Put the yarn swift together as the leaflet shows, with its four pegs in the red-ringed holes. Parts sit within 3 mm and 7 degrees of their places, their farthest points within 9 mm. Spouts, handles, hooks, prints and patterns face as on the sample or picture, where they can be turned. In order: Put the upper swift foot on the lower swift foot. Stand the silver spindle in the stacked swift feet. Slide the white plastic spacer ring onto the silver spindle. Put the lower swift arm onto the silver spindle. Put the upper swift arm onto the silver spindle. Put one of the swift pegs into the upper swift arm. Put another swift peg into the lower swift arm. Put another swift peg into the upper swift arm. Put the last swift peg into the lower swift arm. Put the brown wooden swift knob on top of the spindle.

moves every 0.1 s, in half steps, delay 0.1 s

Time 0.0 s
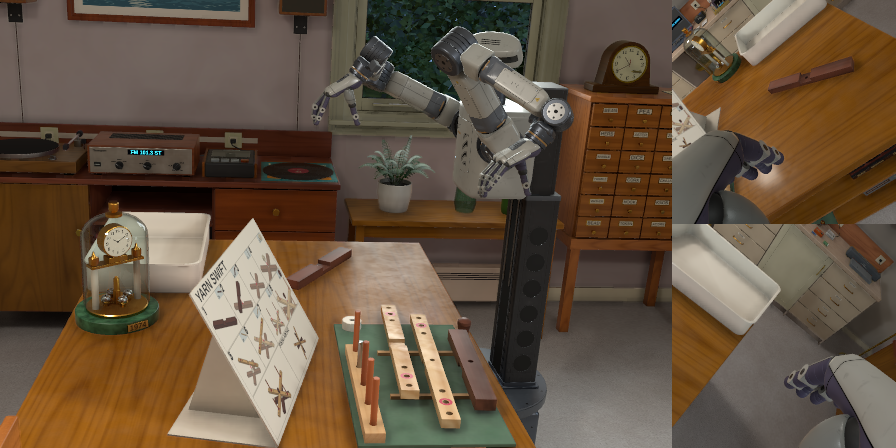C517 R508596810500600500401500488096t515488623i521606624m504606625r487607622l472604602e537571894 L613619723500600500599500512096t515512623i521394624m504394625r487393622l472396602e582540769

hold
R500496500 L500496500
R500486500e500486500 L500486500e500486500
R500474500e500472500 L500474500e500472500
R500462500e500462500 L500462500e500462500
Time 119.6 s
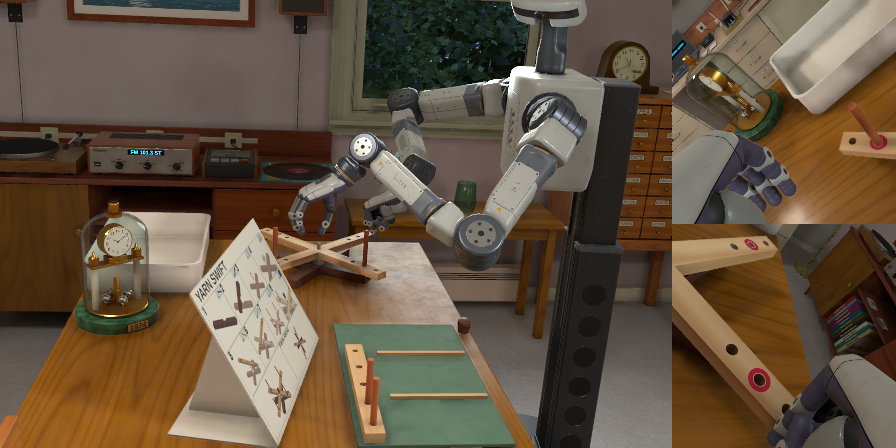C517 R535665769500600500410500543000t521544581i517547624m507544575r490540566l477538560e560586837 L500634673494600496600507507029t515475624i521431625m504431626r488430622l472428609e590624631

R423498553500490500500 L564506412500494500500
R411500548500488500500 L560506407499494499500
R406500539500490500500 L554506405500494497500
R400500528500490500500 L548506402501494499500
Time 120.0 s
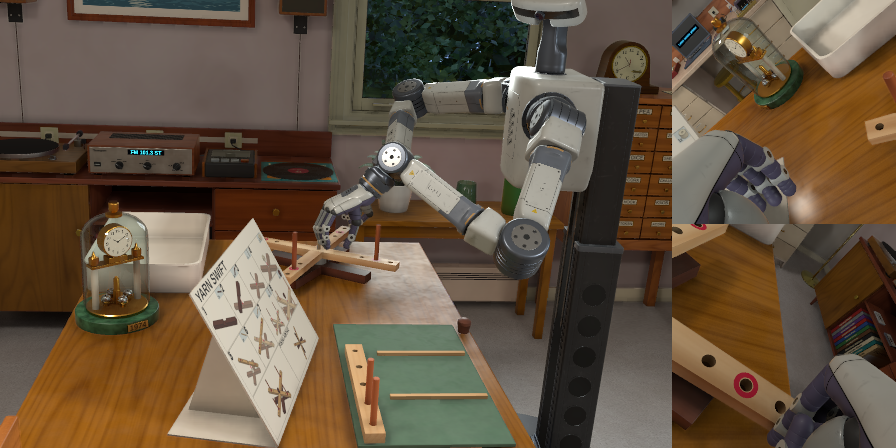C517 R521665779501600500407501537000t521544581i517547624m507544575r490540566l477538560e563582843 L512635656494600496599507511029t515475624i521431625m504431626r488430622l472428609e605620620

R396498518499490501500 L544506398500492500500
R397500506500488503500 L538506398500492500500
R397500494501488501500 L533506395500494500500
R399500483500490500500 L527508392499494499500
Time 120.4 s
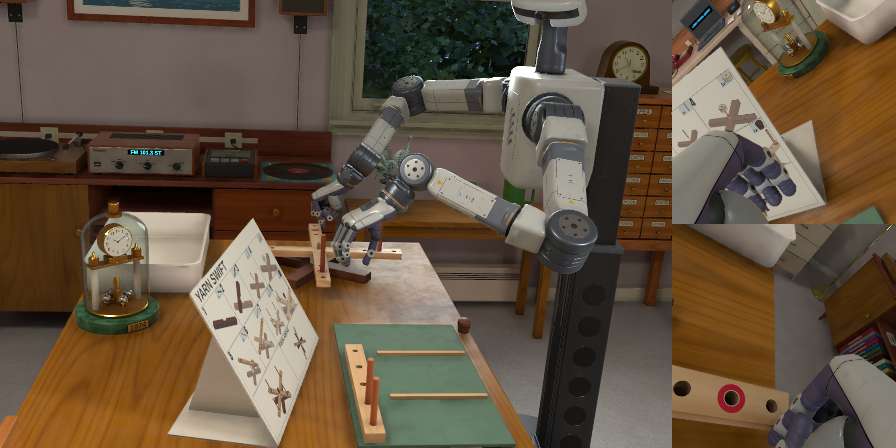C517 R499665783500600500405500530000t521544581i517547624m507544575r490540566l477538560e561580840 L522636635494600496599506516029t515475624i521431625m504431626r488430622l472428609e623612610

R406500473499490501500 L521508389499492499500
R420502470499492501500 L516506389500492500500
R437500470501492501500 L511506388500494500500
R454500472501494501500 L507506390500494500500
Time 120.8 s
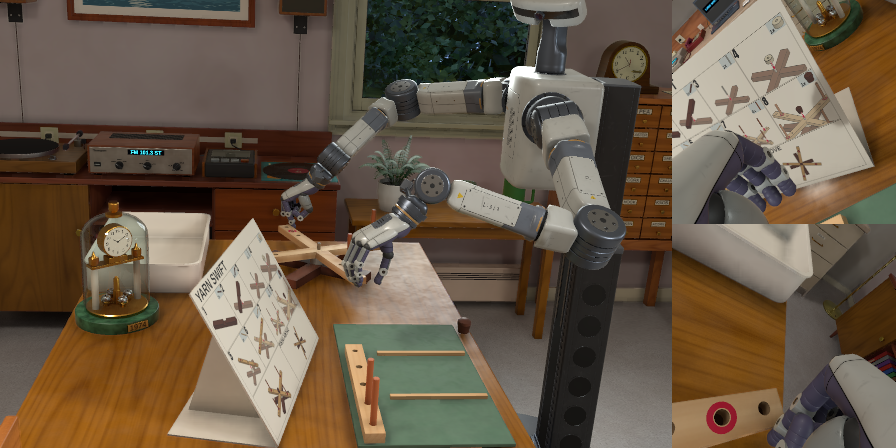C517 R479665779501600500403501523000t521544581i517547624m507544575r490540566l477538560e555582829 L527638612495600496598506521029t515475624i521431625m504431626r488430622l472428609e633609608

R467500479499496501500 L503506391500492500500
R477500486499498501500 L500506391499492499500
R487502490 L499504393497494500500
R494502494 L499506390499494501500
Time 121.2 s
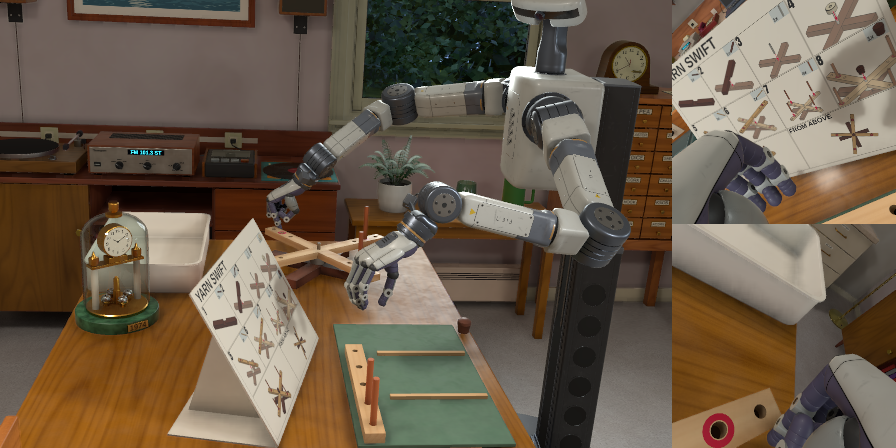C517 R471665774500600500402500519000t521544581i517547624m507544575r490540566l477538560e552584821 L528639588495600496597505525029t515475624i521431625m504431626r488430622l472428609e633607607

L500510391500492500500
L500514400499492499500
L499516412497494500500
L499520441
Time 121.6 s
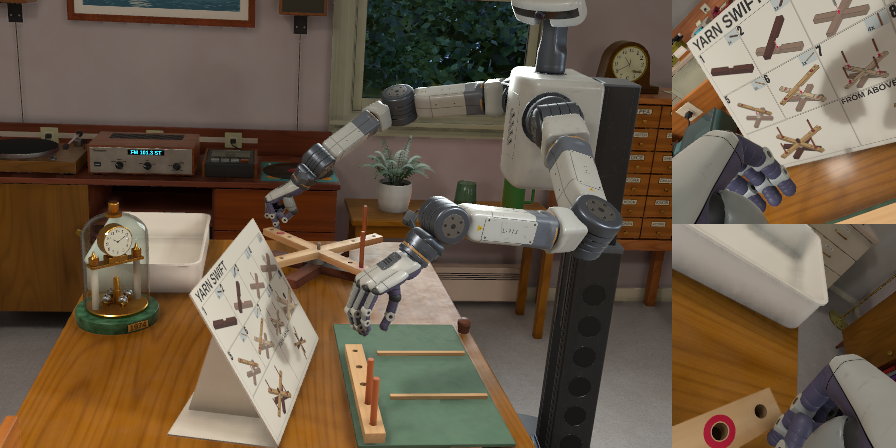C517 R470665773500600500402500519000t521544581i517547624m507544575r490540566l477538560e552584820 L527641565496600496595505530029t515475624i521431625m504431626r488430622l472428609e628603605

L500520472499498501500
L500514492
hold
L500500500
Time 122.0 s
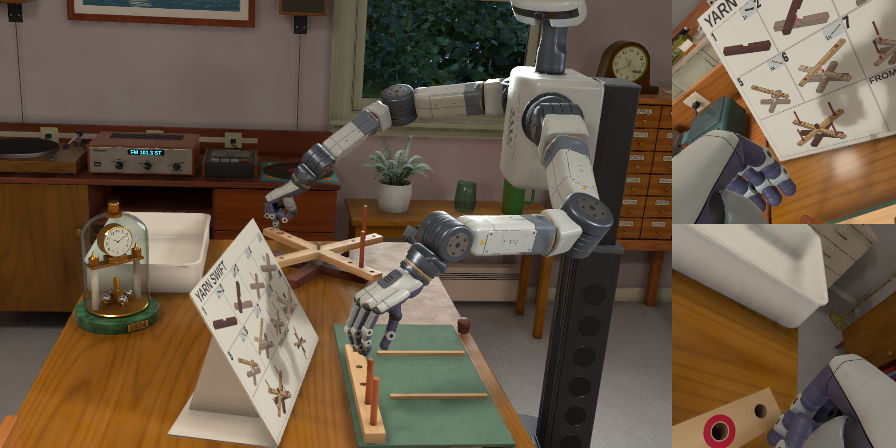C517 R470665773500600500402500519000t521544581i517547624m507544575r490540566l477538560e552584820 L527645556495600495595506532029t515475624i521431625m504431626r488430622l472428609e624603605

hold
L500502500t500495500i500505500m500505500r500505500l500505500
L497512500t500496499i500502499m500502499
L497528500t500496500i500504500m500504500
L499544501t500497500i500502500m500501500
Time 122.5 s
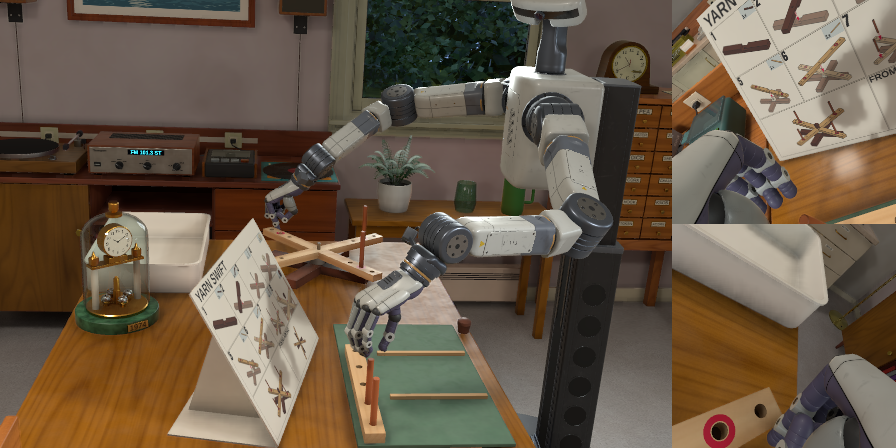C517 R470665773500600500402500519000t521544581i517547624m507544575r490540566l477538560e552584820 L527646556495600495595506532023t515472624i521434625m504434625r488434622l472432609e624603605

L500554500t500499500m500502500
L500546500t500498500
L500528500500500500500t500497500i500504500m500505500r500505500l500504500
L500518500i500505500l500505500
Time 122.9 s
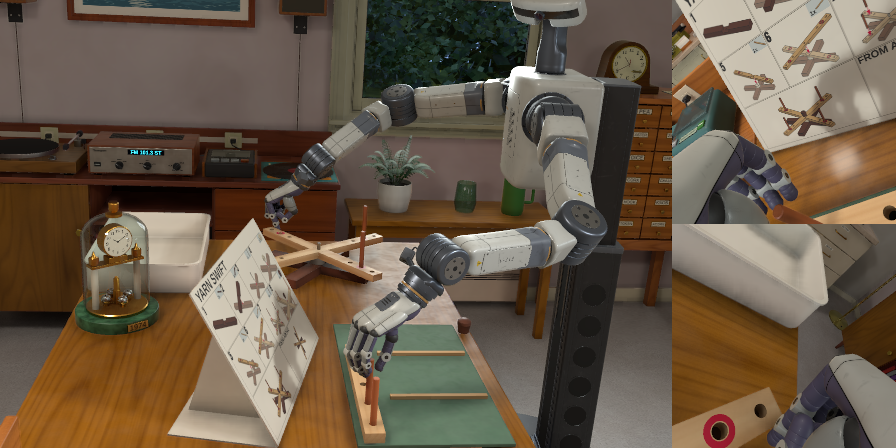C517 R470665773500600500402500519000t521544581i517547624m507544575r490540566l477538560e552584820 L527655556495600495595506532019t515470624i521436625m504435625r488435622l472433609e622607607

L500508500t500497500i500505500m500505500r500505500
L500502500t500497500i500505500m500505500r500505500l500504500
Lt500497500i500505500m500505500r500505500l500504500
L500500500t500497500i500505500m500505500r500505500l500504500
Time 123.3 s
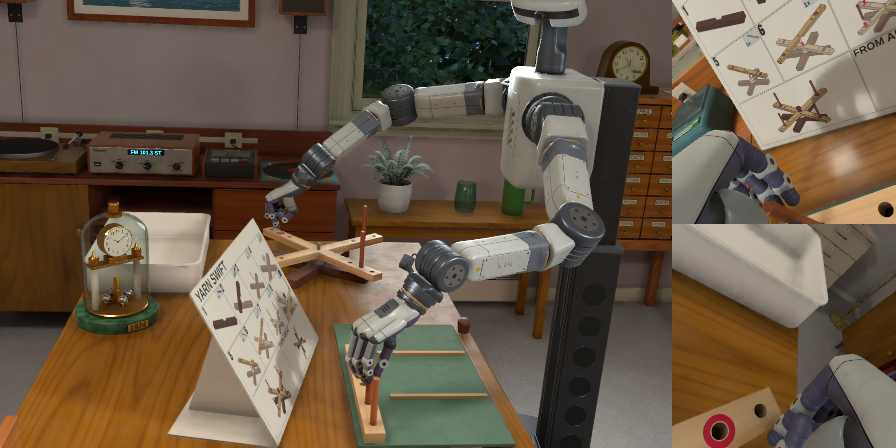C517 R470665773500600500402500519000t521544581i517547624m507544575r490540566l477538560e552584820 L527658556495600495595506532010t515466624i521441625m504441625r488441622l472438609e622608608

Lt499496500i500505500m500505500r500506500l500505500
Lt500501500i500506500m500505500l500505500
Lt500496499i500502499m500501499r500504500l501506500
Lt501491497i499503498
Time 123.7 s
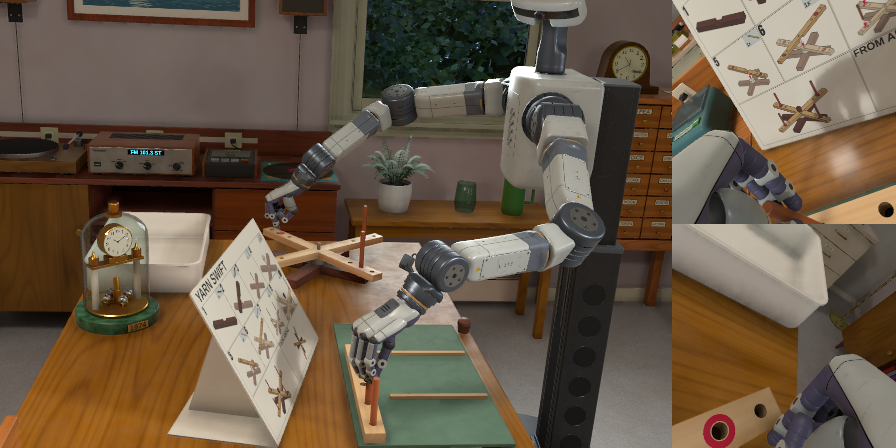C517 R470665773500600500402500519000t521544581i517547624m507544575r490540566l477538560e552584820 L527658556495600495595506532004t515465625i521446626m504446626r488448622l472444609e622608608

Lt501487496i499504497m501501498
R501500501 Lt501491497i500500498m501501499l500501500
R509494508 L500488500t501493498i500502498
R519486515500502500500 L500474500t501495499m500503499
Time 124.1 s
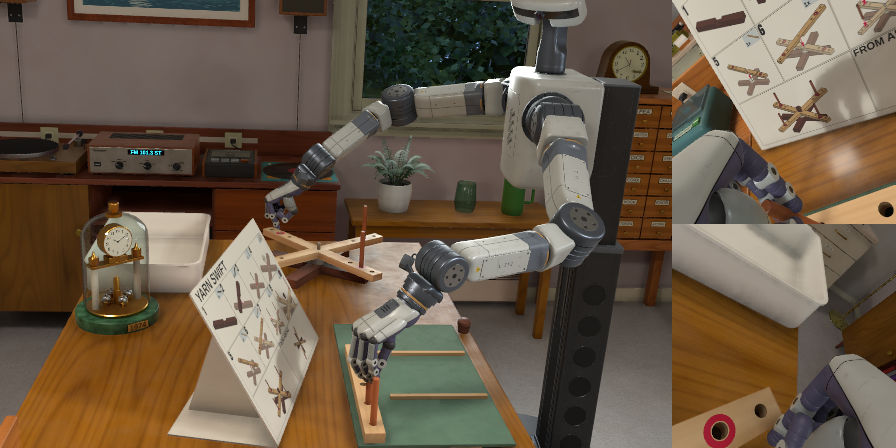C517 R471665773500600500402500519000t521544581i517547624m507544575r490540566l477538560e552584821 L527658556496600495595506532003t516463624i521445626m504444625r488450622l473448609e622608608

R539476526500506500500 L499458501i499505498
R560472536500508500500 L500452508
R578480537500510500500e525468566 L495452537500504500500
R592490534500512500500e529476565 L490456568500506500500t500493498
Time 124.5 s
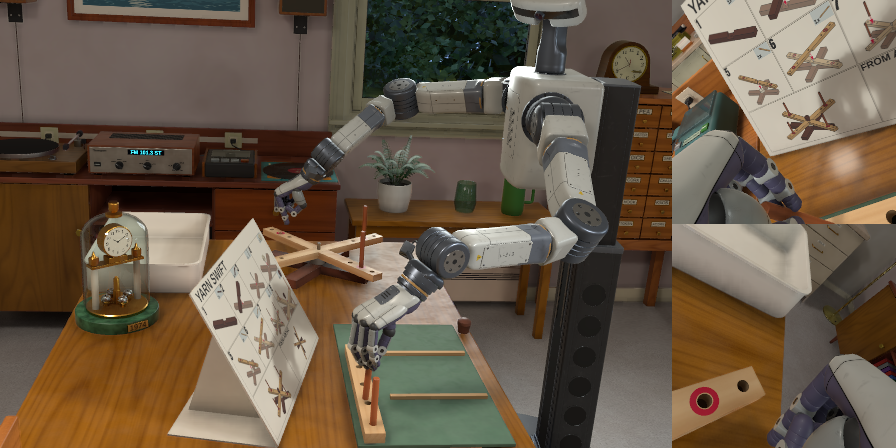C517 R478661778500600500403500523000t521544581i517547624m507544575r490540566l477538560e555580829 L527651557495600495595506532003t516463624i521446625m504445625r488450622l472448609e623605606

R602496524501512499500 L483470592500506500500
R603500514500510497500 L480480603501506499500t500492497e517500500
R605502502500510497500 L480488609501506499500t500491497i500506498m500503498
R605502490501512499500 L480492609500506500500
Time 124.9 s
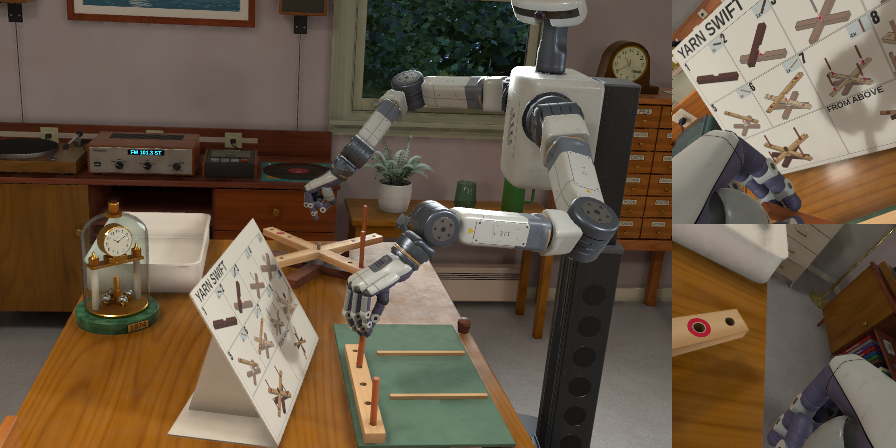C517 R499659784500600500405500531000t521544581i517547624m507544575r490540566l477538560e561576842 L524643575495600495596506528003t516463624i521445625m504445625r488450622l472448609e628604606

R603502477500512500500 L480494609501508501500t500492497
R601502468500512500500 L480492609503508500500
R596502456500512497500 L479492608501506499500
R588502447500510497500 L474494609500506500500
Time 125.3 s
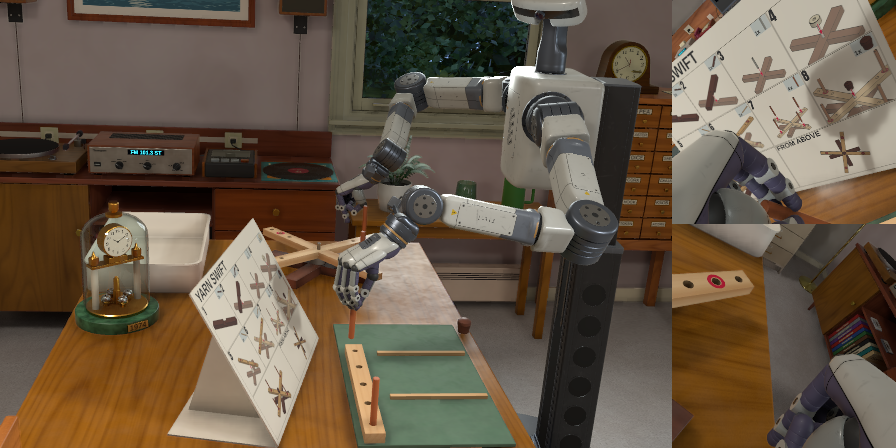C517 R521659780499600500408499539000t521544581i517547624m507544575r490540566l477538560e563579845 L520641598495600495597506523002t516462624i521446625m504445625r488450622l472448609e627607607

R573502445501510499500 L472494606500508500500
R557504450501508499500 L470494605500508500500
R534510468 L466492604500506500500
R515516484500504500500 L465492605503506500500
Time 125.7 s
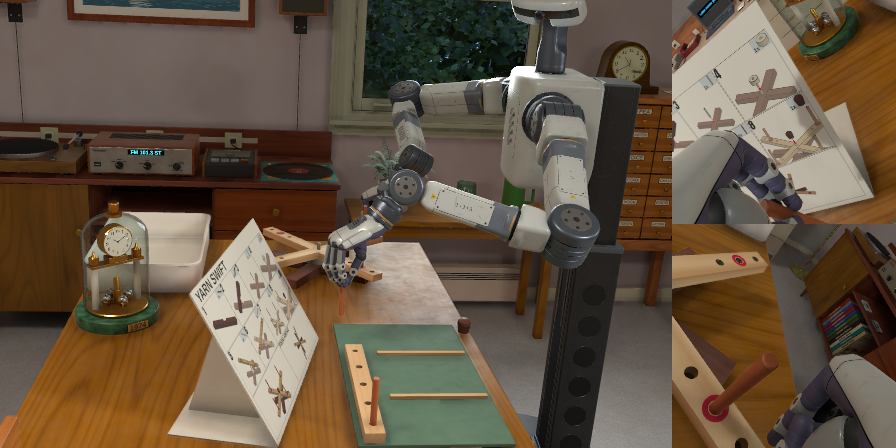C517 R537660769500600500411500545000t521544581i517547624m507544575r490540566l477538560e559584835 L514640622495600495598506518002t516462623i521446625m504445625r488450622l472448609e619610609

R504512496 L460492604503508500500
L457492601500508500500
L455492601500508500500
L453492600500506500500
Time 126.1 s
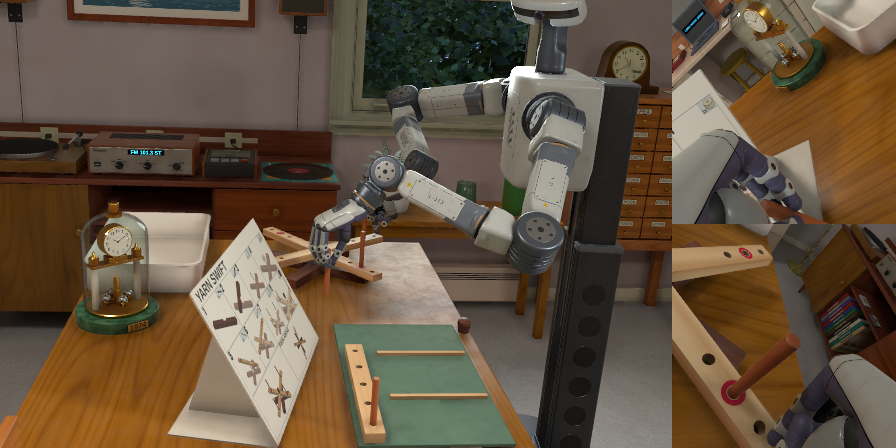C517 R539662767500600500412499547000t521544581i517547624m507544575r490540566l477538560e558586833 L505638644495600496599506513002t516462623i521446625m504445625r488450622l472448609e605617617

L450494600500506500500
L448494600501508501500
L445492597501508501500
L443492595500506500500
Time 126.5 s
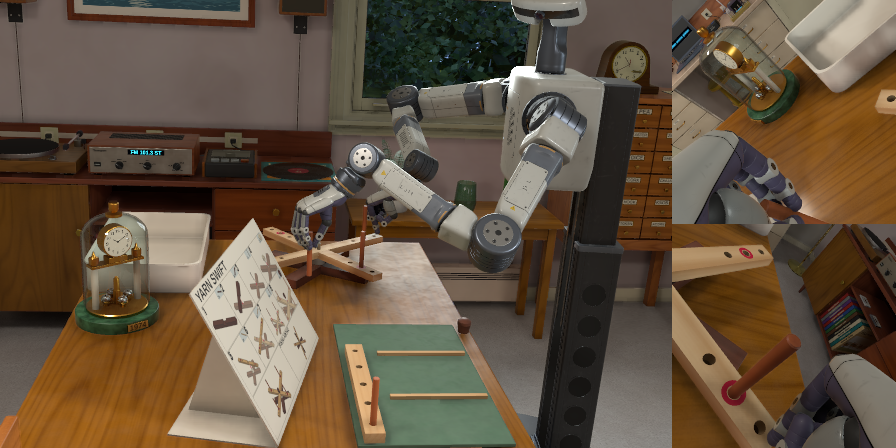C517 R539662767500600500412500547000t521544581i517547624m507544575r490540566l477538560e558586833 L495637665495600496600506508002t516462623i521446625m504445625r488450622l472448609e588622631

L443494593500506500500
L443496593500506500500
L442498594499506501500
L443506593500506503500
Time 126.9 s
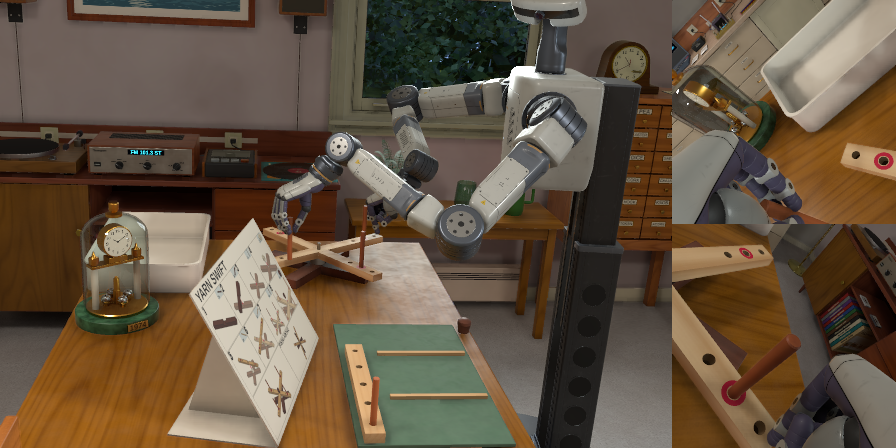C517 R539662767500600500412500547000t521544581i517547624m507544575r490540566l477538560e558586833 L482635686495600496600505503002t516462623i521446625m504445625r488450622l472448609e573621646

L452520584501506501500
L460534570501506501500
L476536541
L492532514500502500500
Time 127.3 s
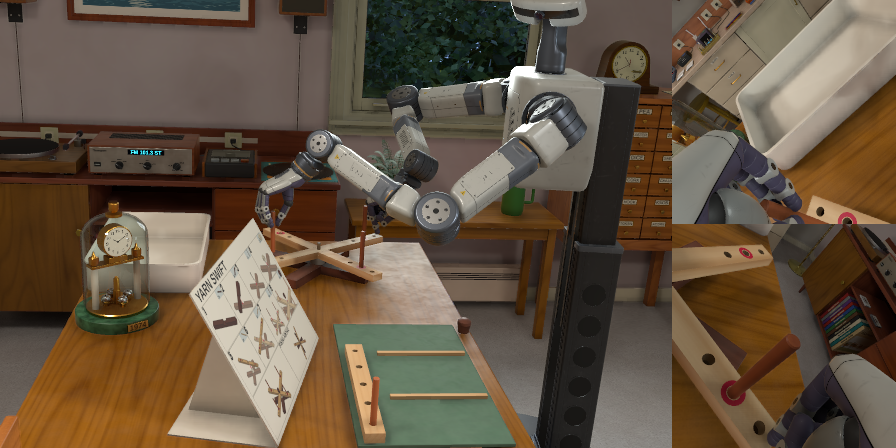C517 R539662767500600500412500547000t521544581i517547624m507544575r490540566l477538560e558586833 L471640705494600497600506498002t516462623i521446625m504445625r488450622l472448609e564620663

L499518501t499493498
hold
hold
hold
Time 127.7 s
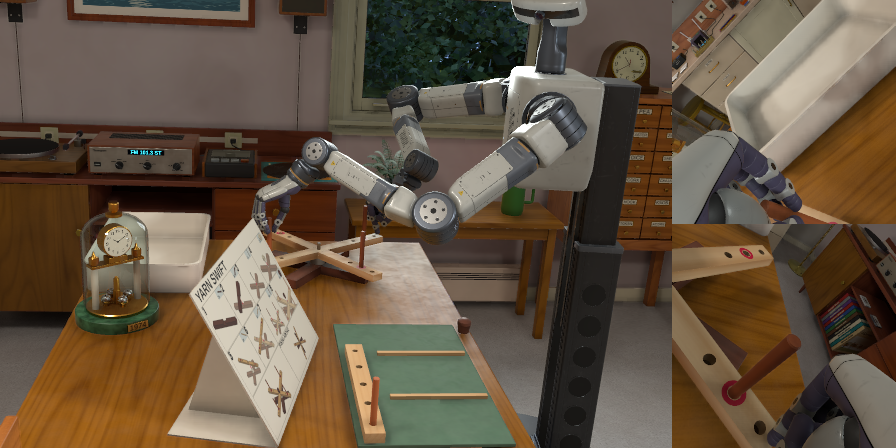C517 R539662767500600500412500547000t521544581i517547624m507544575r490540566l477538560e558586833 L470644706494600497600506498002t515463624i521446625m504445625r488450622l472448609e564620664

L501504496t500491498i499506498m501504499r500501500l500501500
L500506492
R500502500 L500508494
R500504500 L499508499
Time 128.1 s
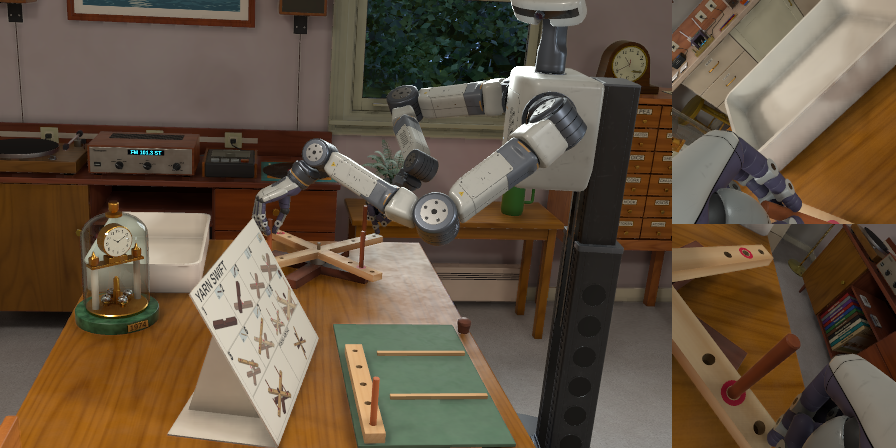C517 R539662767500600500412500547000t521544581i517547624m507544575r490540566l477538560e558586833 L470644705494600497600506498002t515463624i521446625m504445626r488451622l472449609e565621663

L500510500
L500508500
hold
Ri500502501
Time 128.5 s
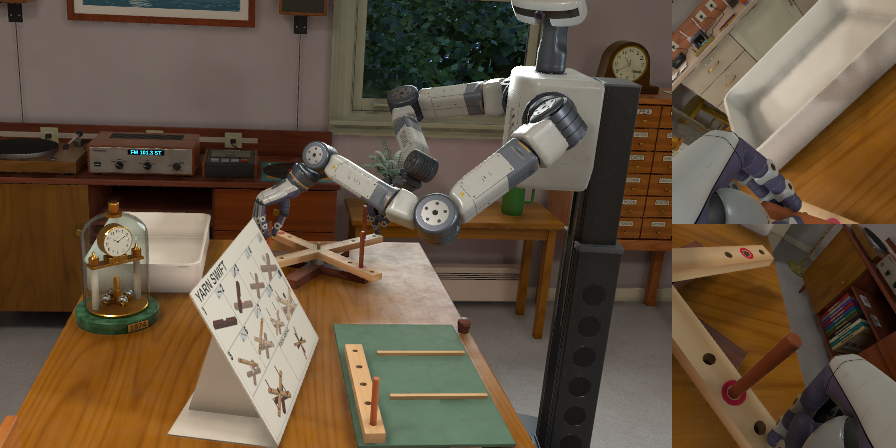C517 R539662767499600500412499547000t521544581i517546624m507544575r490540566l477538560e558587833 L470645705494600497600506498002t515463624i521446625m504445626r488451622l472449609e565621663

hold
Ri499503501
hold
Ri499503501 L500498500
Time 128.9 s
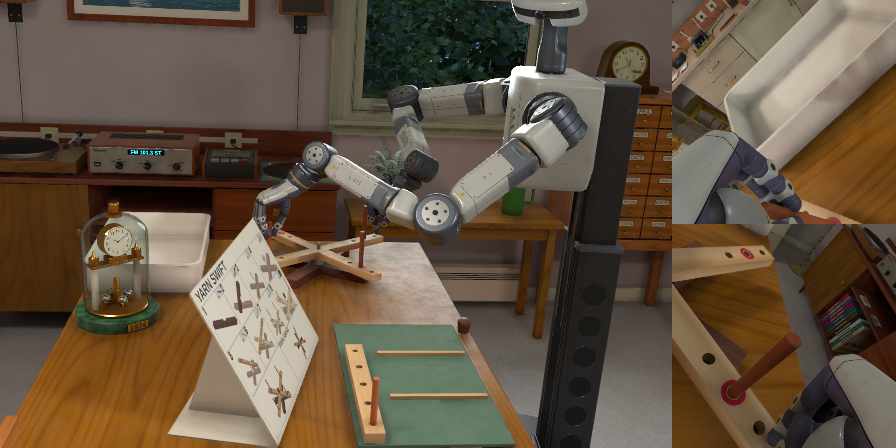C517 R539662767500600500412499547000t521544581i518547624m507544575r490540566l477538560e558587833 L470645705494600497600506498002t515463624i521446625m504445626r488451622l472449609e565621663

R499500501 L500492500
L499492496
R499498499 L500494494
Ri500499500 L501496496
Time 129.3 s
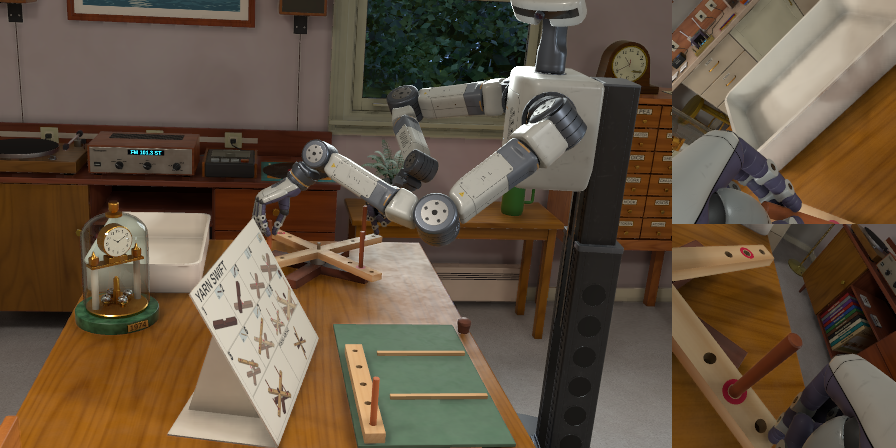C517 R539662767500600500412500547000t521544581i517549625m507544575r490540566l477538560e558586833 L470644705494600497600506498002t515463624i521446625m504445626r488451622l472449609e565621663

hold
hold
hold
L501502501
L503502500
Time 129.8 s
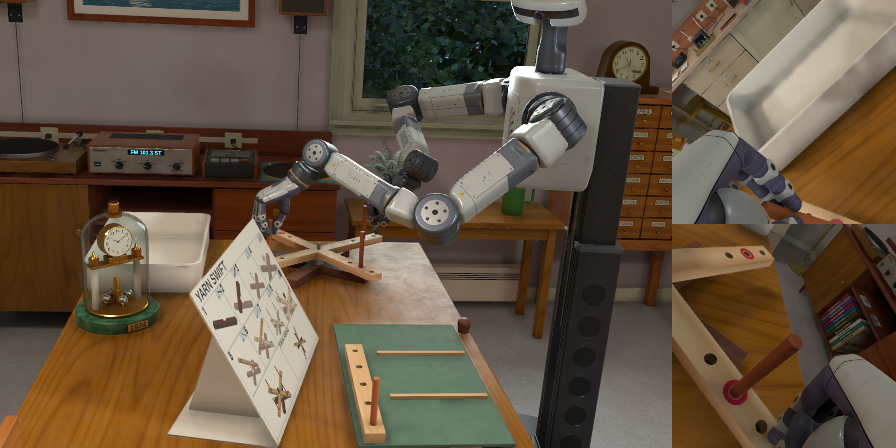C517 R539662767500600500412500547000t521544581i517548625m507544575r490540566l477538560e558586833 L470644704494600497600506498002t515463624i521446625m504445626r488451622l472449609e565621662

L503504500
R501502501 L500508500
R500504500 L500510500
L501510501t500491497m500505498
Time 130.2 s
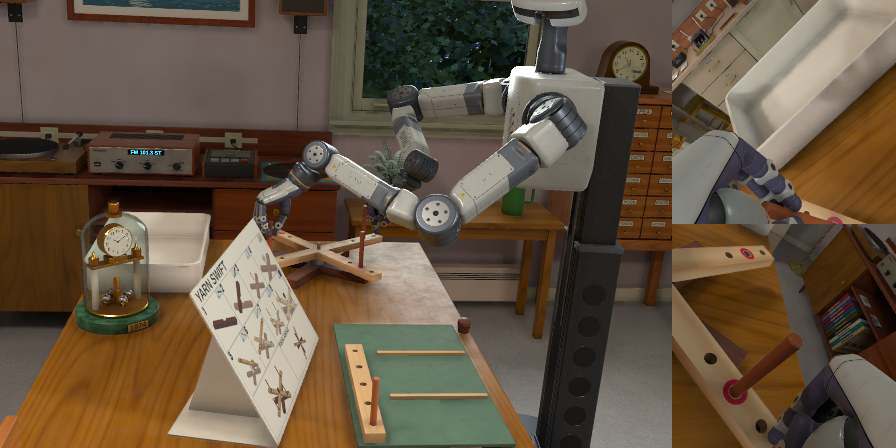C517 R539662767500600500412500547000t521544581i517548625m507544575r490540566l477538560e558586833 L471645704494600497600506498002t515463624i521446625m504445626r488451622l472449609e565621662

Ri500499500
hold
hold
hold
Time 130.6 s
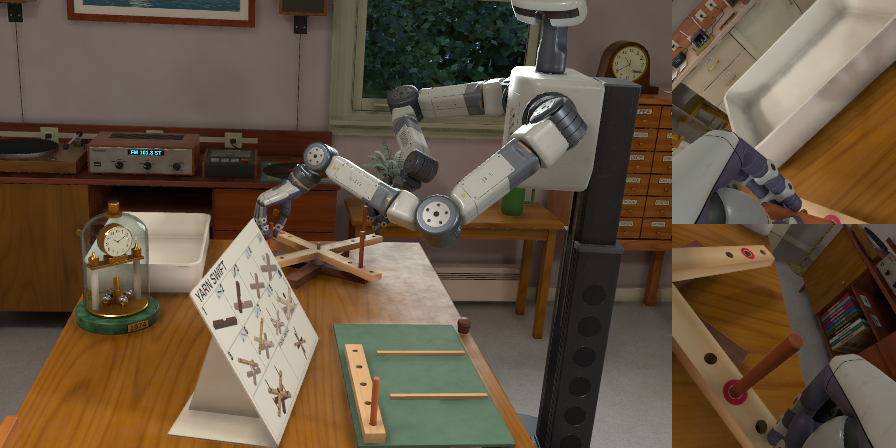C517 R539662767500600500412500547000t521544581i517547624m507544575r490540566l477538560e558587833 L471646705494600497600506498002t515463624i521446625m504445626r488451622l472449609e566622662

Ri500502501
L499506501
R501502501 L499510504
L499512507
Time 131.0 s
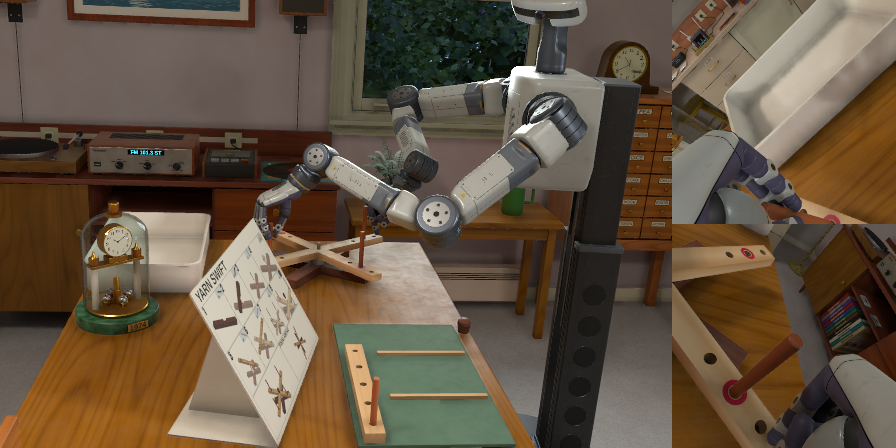C517 R539662767500600500412500547000t521544581i518547624m507544575r490540566l477538560e558587833 L471646705494600497600506498002t515463624i521446625m504445626r488451622l472449609e566622663

L497512506
R499504501 L499514504
Ri499501500 L499516501
L500516500
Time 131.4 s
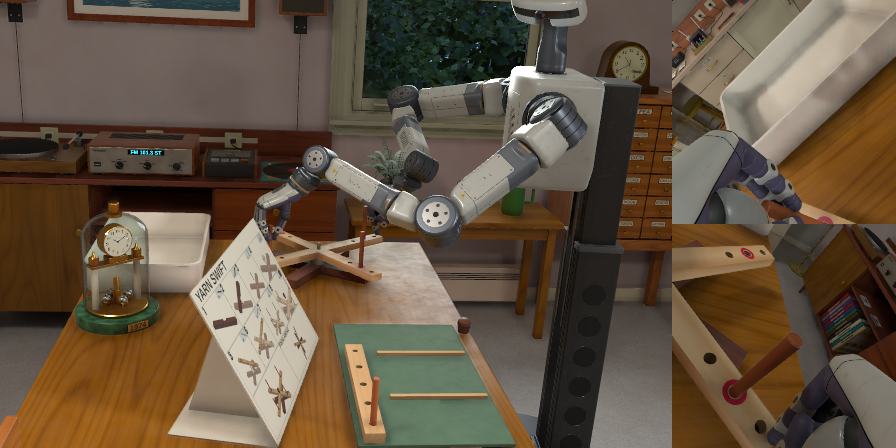C517 R539662767499600500412499547000t521544581i518547624m507544575r490540566l477538560e558587833 L471648706494600497600506498002t515463624i521446625m504445626r488451622l472449609e566622664

R500506500i499501500 L501514499
hold
L499512499
Ri499502501
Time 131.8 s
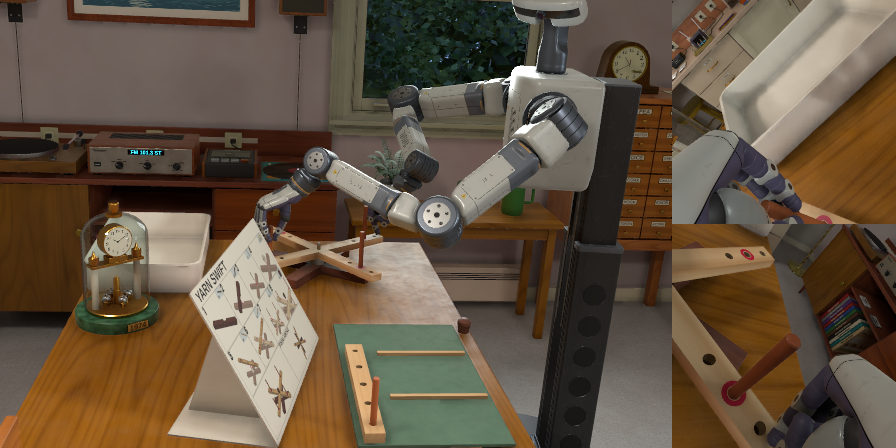C517 R539662767499600500412499547000t521544581i518546624m507544575r490540566l477538560e558587833 L471649706494600497600506498002t515462624i521446625m504445625r488451622l472449609e566623664

hold
R500504500i499502501 L500510500
R500500500i499504501 L499504501
R499498501 L497500503t500496499i500503499m500502499
Lt500499500i500501500m500501500
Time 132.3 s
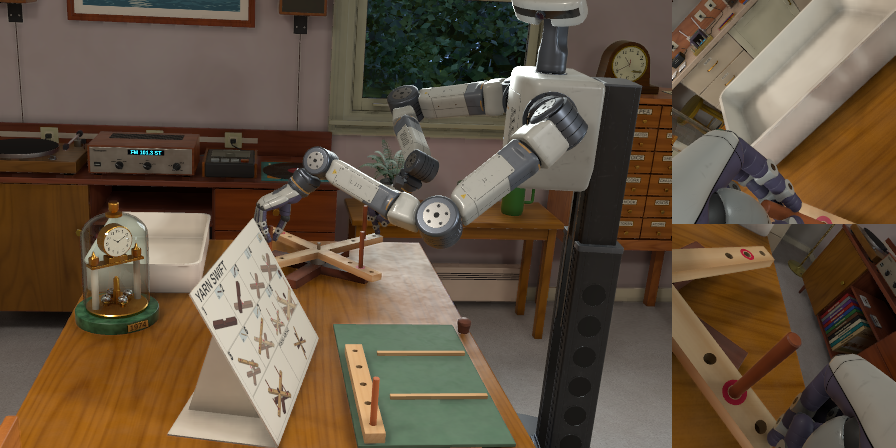C517 R540662767499600500412499547000t521544581i517547624m507544575r490540566l477538560e558587833 L471649706494600497600506498002t515463624i521446625m504445626r488451622l472449609e566623664

Ri499504501 L500500503t500502500i500498500m500498500r500498500l500498500
Ri499505501 Lt500504500i500496500m500496500r500495500l500495500
Ri499504501 Lt500507500i500491500m500491500r500485501l499488500
Ri500502501 Li500491500m500491500r500488500l500490500
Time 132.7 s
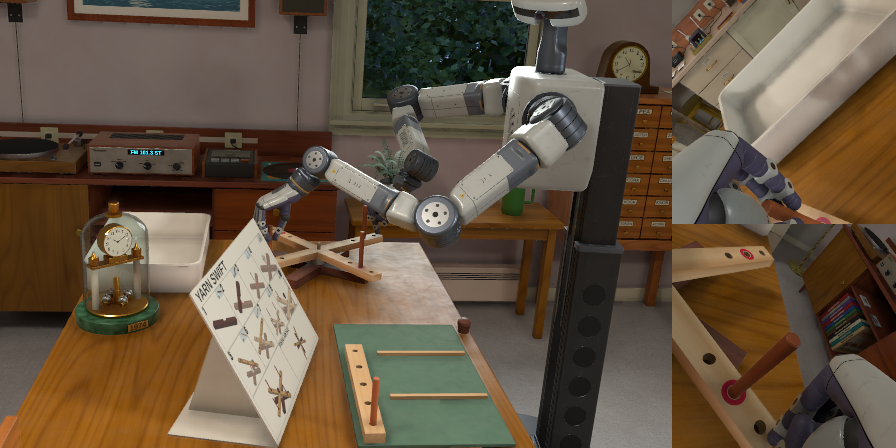C517 R539662767500600500412500547000t521544580i517547624m507544575r490540566l477538560e558586833 L471649707494600497600506498006t515465624i521444626m504443626r488449622l472447609e566622664

Lt500503500i500495500m500495500l500493500
Ri500501500 Lm500500499r500497499l501495500
Lt500499500i500501500
Lm500501500
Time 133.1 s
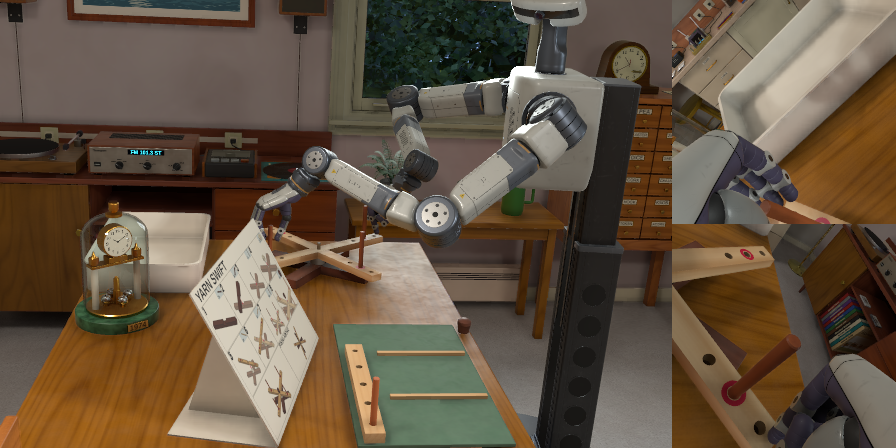C517 R539662767500600500412500547000t521544581i517549625m507544575r490540566l477538560e558586833 L471649707494600497600506498019t515470624i521436626m504436625r488437622l472437609e566622664

Ri500499500 Ll500499500
Ri500498499
Ri500499500
R503500494 L500494500t500506500i500494500m500494500r500494500l500494500
R507500487 L500482500
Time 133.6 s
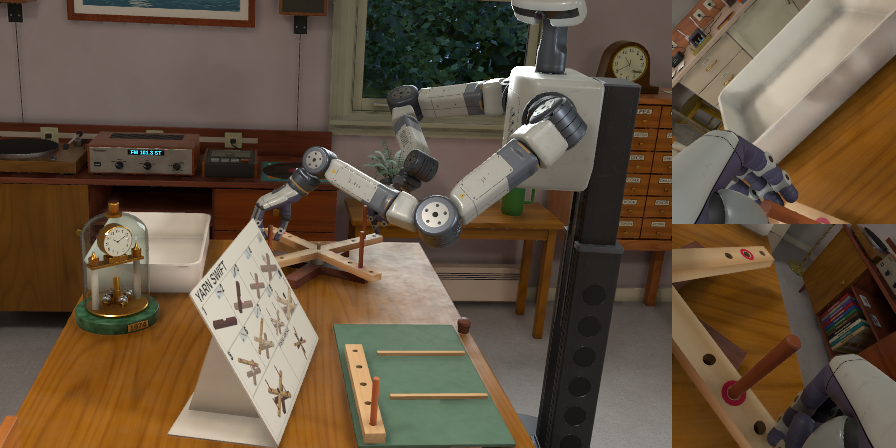C517 R539662767500600500412500547000t521544581i517547624m507544575r490540566l477538560e558586833 L471649707494600497600506498018t515469624i521437626m504436625r487436621l473434609e566622664

R514500477 L500460497e489484492
R518504467499500499500 L503436494500498500500e483474489
R517512472 L518432476500494500500
R510518484 L540450447500488500500
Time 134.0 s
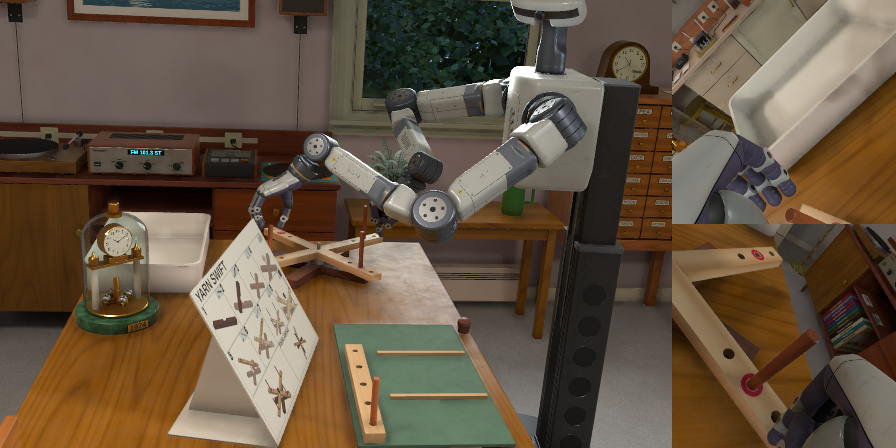C517 R542662761500600500412500547000t521544581i517548624m507544575r490540566l477538560e556588829 L471639706494600497600506499029t515475624i521431626m504431625r487431621l473429609e564619663

R501518499500498500500 L558474426500484500500
R493508507 L565488416500482500500
R486502517500498500500 L567498414499482499500
R479500527500496500500 L567504414499482499500
